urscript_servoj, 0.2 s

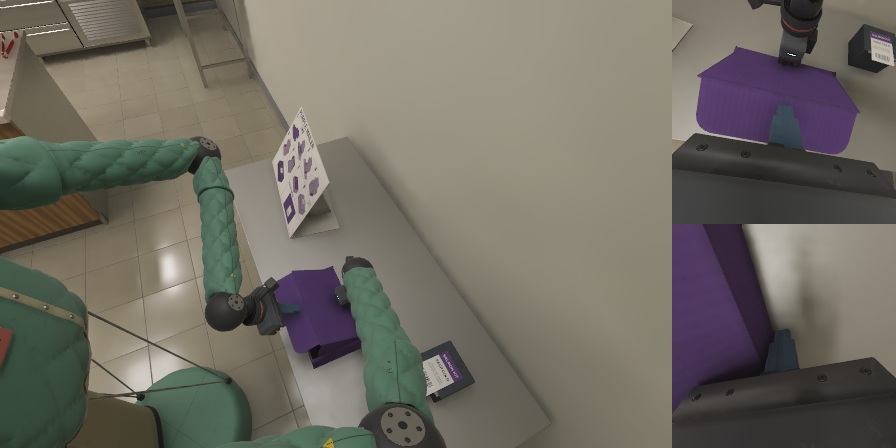R joints 84 17 -125 86 85 -53 -17, 759 0 832, 0 0 -100, 100 -1 0, 0. L joints 55 32 -96 129 6 -96 95, 575 0 970, 71 -1 -70, -1 -100 0, 0. Torso joints 870. Base. Camera 529 -333 1814, 25 53 -81, 91 -41 2
servoj([1.4712, 0.2953, -2.1743, 1.5046, 1.4904, -0.9326, -0.2953]) # right
rq_move(255) # right
servoj([0.9539, 0.5611, -1.6675, 2.2488, 0.1019, -1.6721, 1.6562]) # left
rq_move(255) # left
set_torso([0.870])
set_base([0.000, 0.000, 0.0000])

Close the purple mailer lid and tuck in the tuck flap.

servoj([1.4727, 0.2959, -2.1741, 1.5068, 1.4903, -0.9332, -0.2942]) # right
rq_move(254) # right
servoj([0.9369, 0.5574, -1.6772, 2.2896, 0.0812, -1.7161, 1.6655]) # left
rq_move(254) # left
set_torso([0.869])
set_base([0.000, 0.000, -0.0001])
